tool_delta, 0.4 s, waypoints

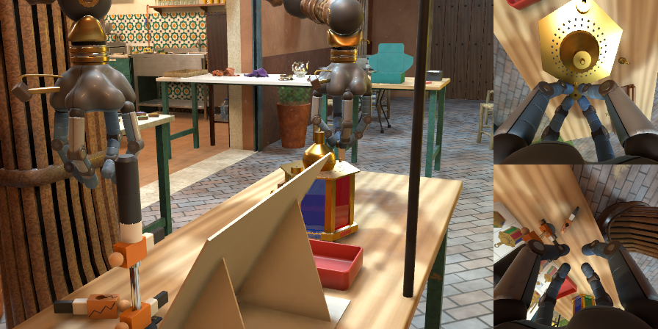R -250 235 896, 0 100 0, 20 0 98, 40, tips 0 -30 179, 29 0 179, 0 29 179, -30 0 179. L 218 267 1290, -1 100 1, -100 -1 -3, 19, tips 0 19 178, 19 -1 179, 0 -19 178, -19 -1 179. Base. Camera 474, 0 24 97, 100 2 0

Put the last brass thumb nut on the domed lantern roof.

R500501500500500499500t500500500i500500500m500500500r500500500 L499501508501501501486t500489494i481500490m499514493r518501490 B500500500
